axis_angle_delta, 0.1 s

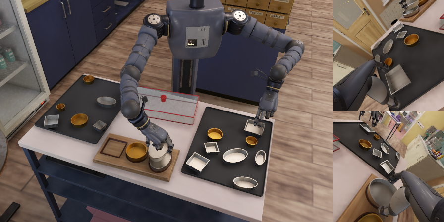R 688 -275 91, 0 0 -100, 42 91 0, 73, tips 15 3 125, 24 91 125, 6 91 125, -10 43 56, -22 42 51. L 557 222 78, -1 0 -100, -84 55 1, 93, tips 15 7 124, 24 -101 125, 6 -101 125, -10 -40 66, -22 -39 60. Base. Camera 1493 -377 1039, -73 12 -68, 14 99 2

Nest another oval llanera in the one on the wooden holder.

right position: 1.4 0.5 -0.2; rotation: -0.57 -0.41 0.71 0.7; gripper: 5.8; thumb: 0.1 2.0 0.0; index: -0.1 -1.0 0.0; middle: 0.0 -1.1 -0.1; ring: 0.0 -0.1 -0.1; little: 0.0 0.0 0.0
left position: 1.1 -1.3 -0.7; rotation: -0.08 -0.56 0.82 1.2; gripper: 9.4; thumb: 0.0 0.0 0.0; index: -0.1 0.0 0.0; ring: 0.0 0.0 0.0; little: 0.0 0.1 0.0
base: 0.0 0.0 0.0
